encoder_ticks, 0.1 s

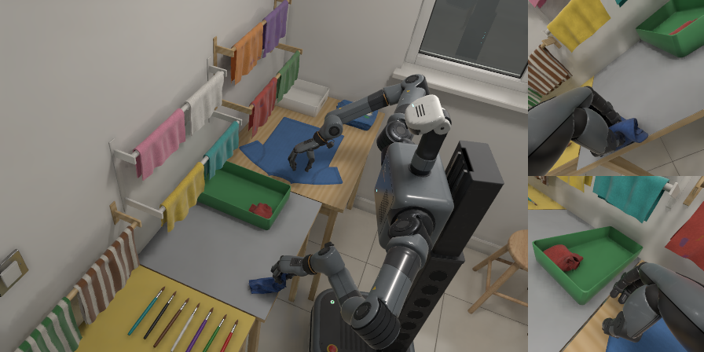R joints 98 131 -133 126 -86 21 -171, 389 -342 121, 0 26 -97, 100 -4 -1, 35, tips 17 21 123, 26 73 125, 6 73 125, -15 73 121. L joints 55 83 -107 141 -14 -57 107, 410 155 55, 15 -3 -99, -97 17 -15, 5, tips 17 -38 123, 24 -57 125, 6 -62 123, -13 -55 121. Torso joints 618. Base. Camera 465 1039 1346, 4 -73 -68, -99 -12 7
3163,3542,532,3482,1074,2286,98,35,17,21,123,26,73,125,6,73,125,-15,73,121,2671,2992,825,3651,1894,1404,3270,5,17,-38,123,24,-57,125,6,-62,123,-13,-55,121,618,0,0,2048

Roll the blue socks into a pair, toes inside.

3163,3542,531,3482,1074,2285,99,36,17,21,123,26,73,125,6,72,125,-15,72,121,2743,2992,825,3669,2082,1413,3189,0,20,-59,114,23,-42,119,6,-59,122,-13,-55,121,618,0,0,2048
